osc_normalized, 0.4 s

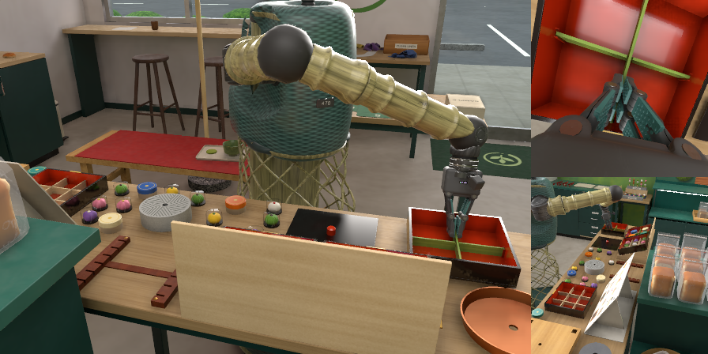R 705 110 878, 24 -17 -96, -56 -83 1, 3. Base. Camera 1458 -632 1460, -86 29 -42, 33 94 -1

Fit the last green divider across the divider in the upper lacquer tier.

[0.001, -0.002, -0.005, 0.000, 0.000, 0.000, 0.73, 0.000, 0.000, 0.000]
